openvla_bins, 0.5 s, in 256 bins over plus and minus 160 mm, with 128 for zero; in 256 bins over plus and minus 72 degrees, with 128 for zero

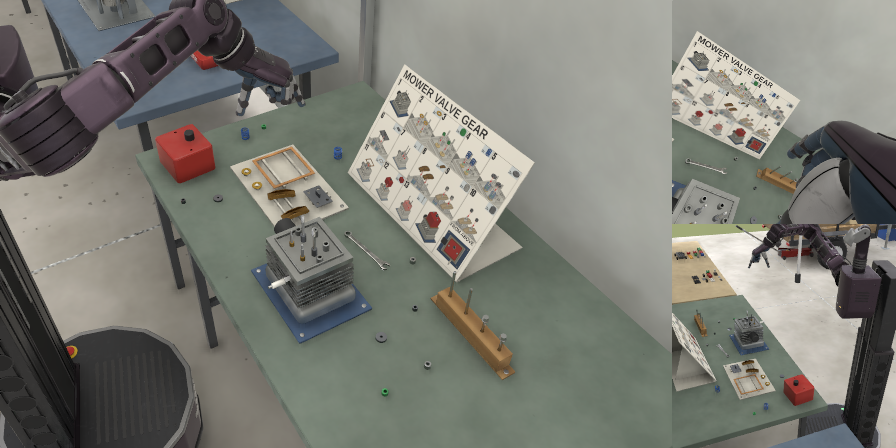R -103 -189 1065, -3 70 72, 96 -18 21, 61, tips 13 -11 103, 13 89 104, 5 37 63, -9 34 56, -18 33 50. Base. Camera 1080, 1 -71 -70

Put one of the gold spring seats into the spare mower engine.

103 92 185 156 108 142 192 128 128 128 128 128 128 128 128 128 128 128 128 128 128 128 128 128 128
